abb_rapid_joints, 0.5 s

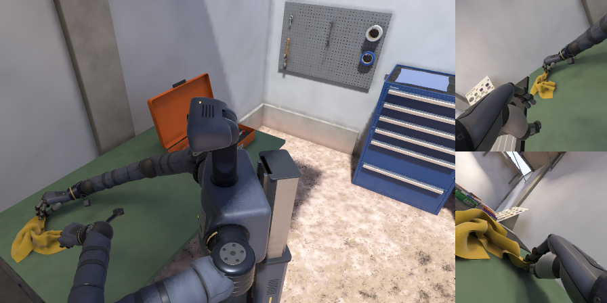R joints 54 36 -59 34 -1 30 62, 777 -371 827, 67 26 -69, 65 25 72, 0, tips 14 40 126, 25 49 125, 7 51 127, -10 40 61, -21 39 56. L joints 90 22 -99 109 35 -54 73, 538 -83 953, 25 -18 -95, -77 56 -31, 35, tips 15 -22 124, 24 -72 125, 7 -72 125, -10 -40 66, -22 -39 60. Torso joints 652. Base. Camera 165 649 1803, -15 -80 -58, -98 18 1
T_ROB_R: MoveAbsJ [53.9,36.5,-59.5,33.5,-0.7,29.9,61.9], vmax, fine, tool0;
T_ROB_R: g_MoveTo 0.0;
T_ROB_R: Set_thumb [14.5,39.7,125.8];
T_ROB_R: Set_index [25.1,49.5,125.5];
T_ROB_R: Set_middle [7.0,51.3,126.5];
T_ROB_R: Set_ring [-9.6,40.0,61.4];
T_ROB_R: Set_little [-20.6,39.0,55.6];
T_ROB_L: MoveAbsJ [90.3,21.7,-98.6,109.1,35.2,-54.1,72.5], vmax, fine, tool0;
T_ROB_L: g_MoveTo 34.6;
T_ROB_L: Set_thumb [15.0,-22.1,124.3];
T_ROB_L: Set_index [24.0,-71.6,125.5];
T_ROB_L: Set_middle [6.5,-71.9,125.5];
T_ROB_L: Set_ring [-10.1,-39.8,66.0];
T_ROB_L: Set_little [-21.5,-39.5,59.6];
Set_torso [652.2];
Set_base [0.0,0.0,0.0];

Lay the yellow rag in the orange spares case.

T_ROB_R: MoveAbsJ [53.5,38.2,-59.8,37.2,-0.6,27.5,62.8], vmax, fine, tool0;
T_ROB_R: Set_thumb [15.7,54.9,121.1];
T_ROB_R: Set_index [22.1,41.9,122.6];
T_ROB_R: Set_middle [6.0,44.2,123.0];
T_ROB_R: Set_ring [-9.5,40.8,57.3];
T_ROB_R: Set_little [-20.9,40.1,52.3];
T_ROB_L: MoveAbsJ [90.0,21.8,-98.3,109.0,35.0,-54.0,72.9], vmax, fine, tool0;
T_ROB_L: g_MoveTo 43.9;
T_ROB_L: Set_thumb [15.0,-17.1,124.3];
T_ROB_L: Set_index [24.0,-76.6,125.5];
T_ROB_L: Set_middle [6.5,-76.9,125.5];
T_ROB_L: Set_ring [-10.1,-39.7,66.0];
T_ROB_L: Set_little [-21.3,-39.4,59.8];
